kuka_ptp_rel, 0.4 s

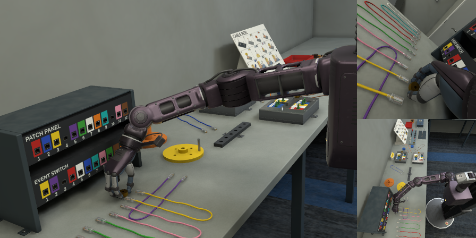R joints 80 7 -97 41 115 -48 -45, 625 50 14, 0 0 -100, 37 93 0, 20, tips 13 20 104, 20 51 105, 6 54 105, -9 34 56, -18 33 50. Torso joints 644. Base. Camera 66 858 529, 40 -86 -32, -91 -40 -8

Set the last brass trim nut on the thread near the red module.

PTP_REL {A1 4.59, A2 2.03, A3 0.47, A4 4.98, A5 -1.08, A6 -2.45, A7 5.01}
GRIP(3.8)
SET_thumb({thumb_x 1.1, thumb_y 2.6, thumb_z -1.3})
SET_index({index_x -0.3, index_y -3.3, index_z -1.1})
SET_middle({middle_x 0.0, middle_y -2.8, middle_z -1.7})
SET_ring({ring_x 0.1, ring_y 0.0, ring_z -3.5})
SET_little({little_x 0.7, little_y 0.1, little_z -2.7})
